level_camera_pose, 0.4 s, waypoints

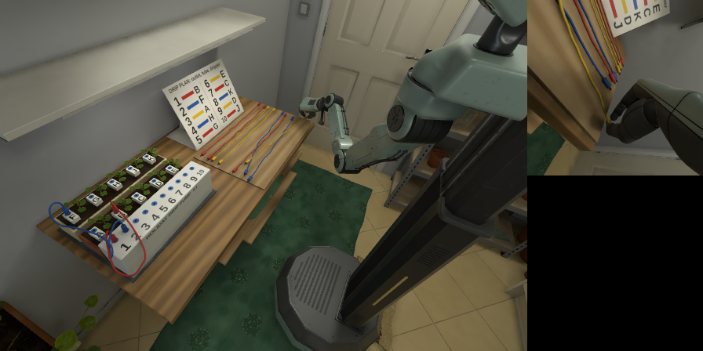R 315 788 1261, 19 82 53, -88 -10 47, 1, tips 20 42 149, 22 71 150, 8 52 90, -14 48 80. Base. Camera 1613, 6 72 69, 100 -9 0
R579697565519582553412490547001t500500500i500500500m500500500r500500500 B500500500

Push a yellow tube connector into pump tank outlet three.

R579697565519582554412490547014t500491500i499509500m499500499
